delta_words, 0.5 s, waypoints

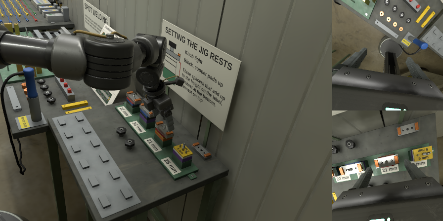R 44 565 832, 27 95 18, 54 0 -84, 89. L -630 334 1094, 0 100 0, 79 0 -61, 110. Base. Camera 683, 5 53 84, 100 -10 0

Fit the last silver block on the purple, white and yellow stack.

R right 86 down 25 near 36 tipaway 4 tipright 7 close 3 L right 0
